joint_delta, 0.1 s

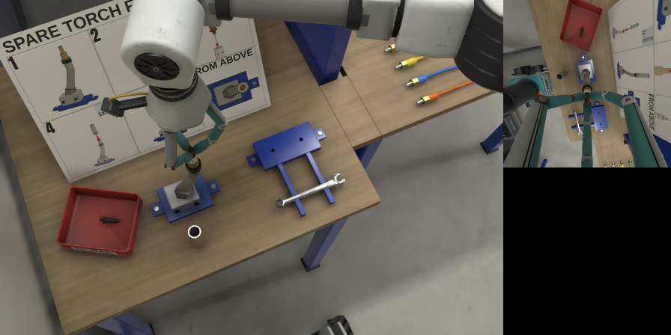R joints 73 10 -85 72 -106 87 -80, 526 89 206, -1 0 -100, 78 -62 -1, 5, tips 0 -9 199, 8 4 199, -8 4 199. Torso joints 489. Camera 183 125 980, 34 -14 -93, -35 -94 1

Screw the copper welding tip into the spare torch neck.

R483500526505477514882495t500509496i486492494m511492495
